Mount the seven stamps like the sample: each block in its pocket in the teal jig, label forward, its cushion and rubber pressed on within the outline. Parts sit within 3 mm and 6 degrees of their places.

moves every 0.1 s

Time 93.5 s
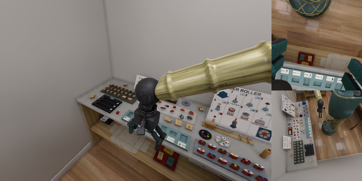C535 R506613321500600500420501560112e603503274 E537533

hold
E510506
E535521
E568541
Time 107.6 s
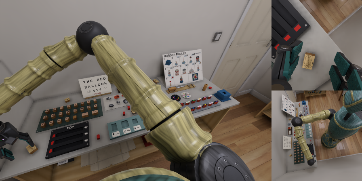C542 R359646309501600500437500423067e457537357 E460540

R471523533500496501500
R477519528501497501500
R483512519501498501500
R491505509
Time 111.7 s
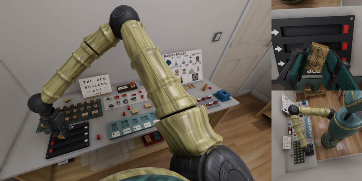C542 R396654333500600500400500505034e486527370 E460540

R531499510499518500500
R530499510500519500500
R530500510500519499500
R530500509500518499500
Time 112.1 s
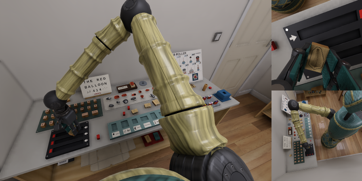C542 R409653338500600500406500533034e496522371 E460540

R530500509500518500500
R531500509500518500500
R530499510500519499500
R530500509500519499500
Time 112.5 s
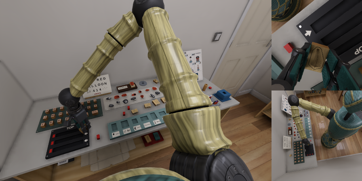C542 R423653342500600500419500559034e507517372 E460540

R530500509500518500500
R531500509500518500500
R531499510500518499500e524489498
R530500510500519499500
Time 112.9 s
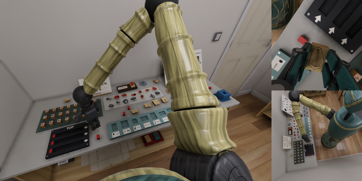C542 R436653346500600500438500579034e518513372 E460540

R529499510500519499500
R531500509500518499500
R531500510500518500500
R530501509500519500500
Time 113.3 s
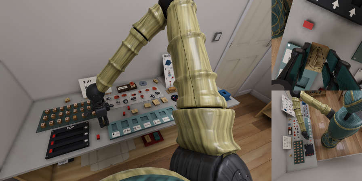C542 R450654350499600500463500593034e530510371 E460540

R530503509500519499500
R530508509500518499500
R530513510500518500500
R531512510500519500500
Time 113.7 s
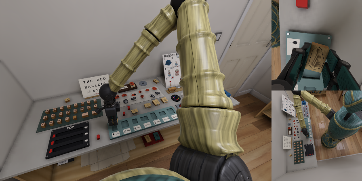C542 R463658354499600499490501600034e541510371 E460540

R531508509501519499500
R530504509501519499500
R530502509500518500500
R530501509500518500500
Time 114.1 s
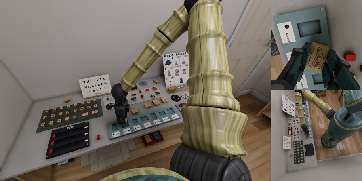C542 R477660359499600500519500598034e553510370 E460540

R531501510500519499500
R530500510500519499500
R530500509500518499500
R531500509500518499500e526497490
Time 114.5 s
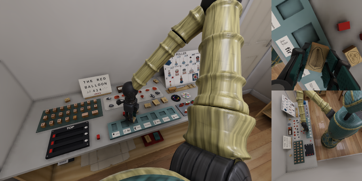C542 R490660363500600500546501589034e566510367 E460540

R531501510500519499500
R530501510500519499500
R528500509501517500500
R517500505501510500500
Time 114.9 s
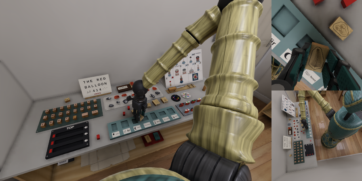C542 R503660367499600500567501574034e578510362 E460540

R505500501
hold
R499499500500500499500
hold
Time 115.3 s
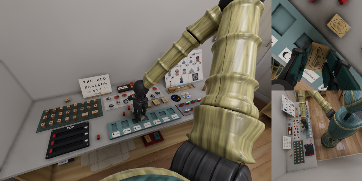C542 R503660367500600500568500573034e579509361 E460540

R502499500500502500500
R512500504500508500500
R524501508500515500500
R531501509500518500500
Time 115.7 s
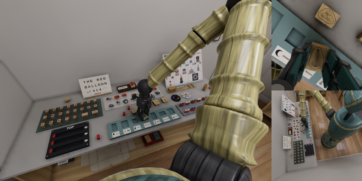C542 R510661369500600500579500562034e584509359 E460540

R531500509500518500500
R530500509500518499500e512491486
R529501509500518499500e492479488
R523500507500515499500e478474491
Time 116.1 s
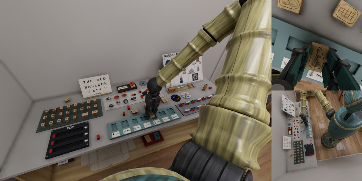C542 R523661373499600500592501538034e588505353 E460540

R516499505500511499500e477478494
R509499503e485488497
R503500501
hold
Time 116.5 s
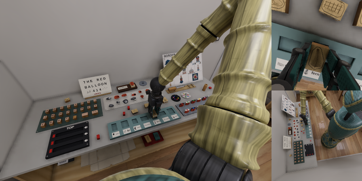C542 R527661374500600500595500532034e582499351 E460540

hold
hold
hold
hold
R499499499
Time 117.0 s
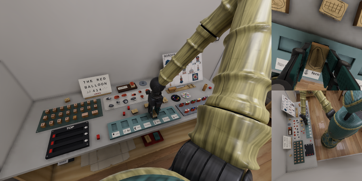C542 R527661374500600500595500532034e582499351 E460540

hold
hold
hold
R502506499501501500500
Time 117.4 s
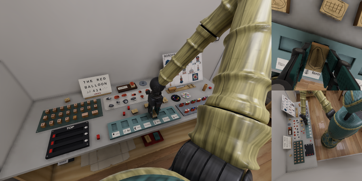C542 R527661374500600500595500532034e582499351 E460540

R504511498
R503512499
R501509500
R500508499
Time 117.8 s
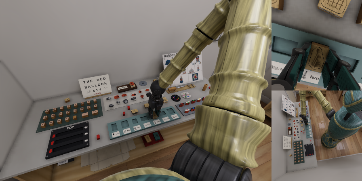C542 R528666374500600500595500531034e579501354 E460540

R499506499
R499504500
hold
R500502500
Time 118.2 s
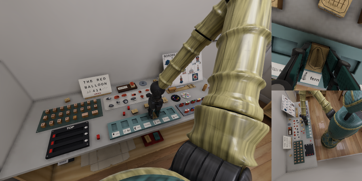C542 R528667374500600500595500531034e578502356 E460540

hold
R500500500500500500500
hold
hold
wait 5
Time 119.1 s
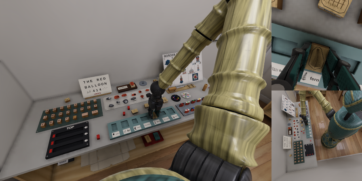C542 R528667374500600500595500531034e579502355 E460540

R500500500500500500510
R500500500500500500509
hold
R499494499
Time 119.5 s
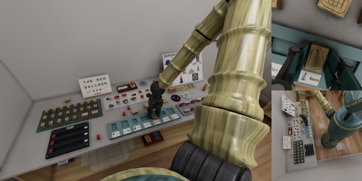C542 R528667374500600500595500531043e579502355 E460540

R499486499
R489485500500497500500
R473490501500492500540
R459495503500487500540
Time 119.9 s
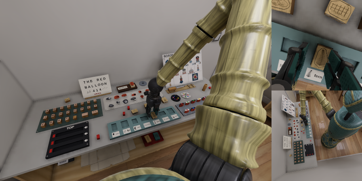C542 R522662374500600500593500536047e578500354 E460540

R451497503500484500540
R448497503500483500526
R447496503500483500500
R446496504500483501500
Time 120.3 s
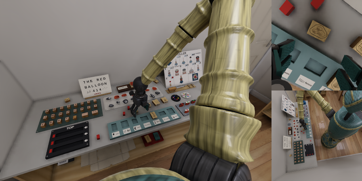C542 R501661376501600500581499558092e566503362 E460540

R447496504500483501500
R448495506500483501500
R447495506500483501500
R447496507500483501500
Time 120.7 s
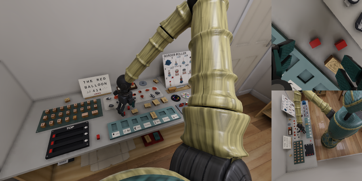C542 R478659378501600500564499577092e552508368 E460540

R447496508500484501500
R447496509500484501500
R448496509500484501500
R448495510500484501500
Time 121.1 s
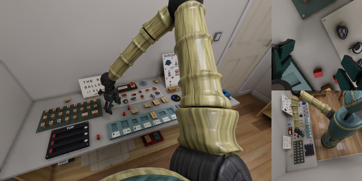C542 R455657382501600500543500590092e538513373 E460540

R449494511501484501500
R450495512501485501500e466512505
R449497513500485500500e464514505
R449498514500485500500
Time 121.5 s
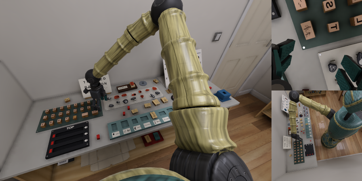C542 R432655388501600500521500598092e522519376 E460540

R449497515500485501500
R450496515500485501500
R450496515501485501500
R450497516501485501500
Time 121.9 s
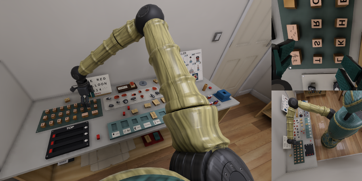C542 R410654394501600500498500600092e508528378 E460540

R450496517501485500500
R451496518501486500500
R451497517501486501500
R450497518501485501500e461522493
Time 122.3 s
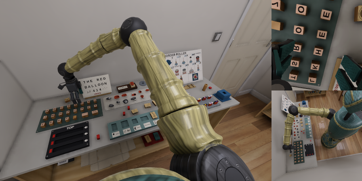C542 R389652402501600500476500597092e492539378 E460540

R451496518501486501500
R451496518501486501500
R451497519501486500500
R458497517501488500500
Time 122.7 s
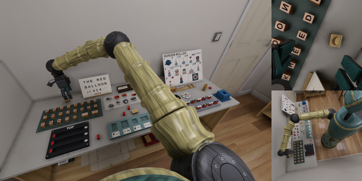C542 R367651410501600500455501589092e473551373 E460540

R467498513501491501500
R480498508501494501500
R493499504
hold
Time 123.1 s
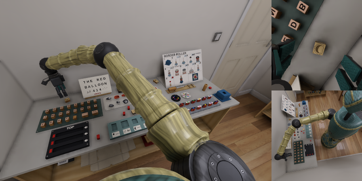C542 R358650414501600500446501584092e464559370 E460540

hold
R500502500501500500460
R499516502500499500460
R498530503500499500460
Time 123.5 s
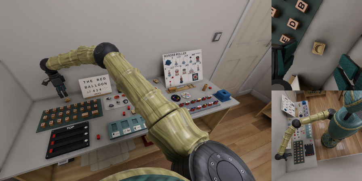C542 R357653414501600500446500584075e463561370 E460540

R498535503500499500467
R498529502500498501500
R499519500
R500513500501500500500
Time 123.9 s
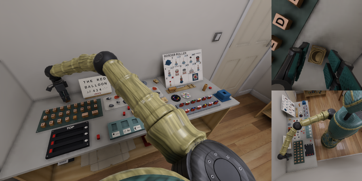C542 R357666415500600500444500583042e461569370 E460540

R500508501
R500505500
hold
hold
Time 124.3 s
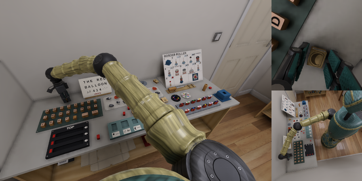C542 R357668415500600501445500583042e461571369 E460540

R500500500500500500480
hold
hold
hold
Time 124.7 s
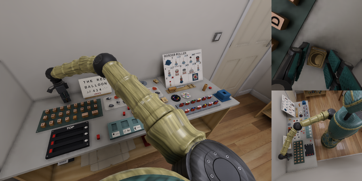C542 R357668415500600501445500583042e461571369 E460540

hold
hold
hold
hold
R500498499
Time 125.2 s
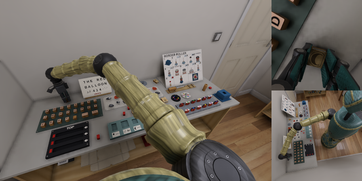C542 R357668415500600501445500583031e461571369 E460540

R500491499
R500481500e501486499
R500471500
R503465499500499500500
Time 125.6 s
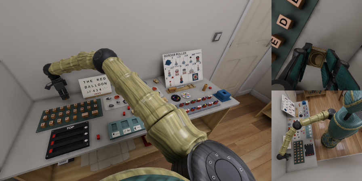C542 R357659415500600501444499583031e462565369 E460540

R515473494500496500500
R529483489500492500500
R541492485499489500500
R549497482499487500500
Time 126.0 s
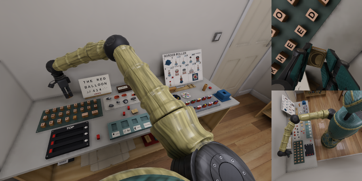C542 R371653410500600501434499575031e475553375 E460540

R552500480499486499500e550474516
R553500480499486499500e548477513
R553500480499486499500e548480511
R553500480499486499500
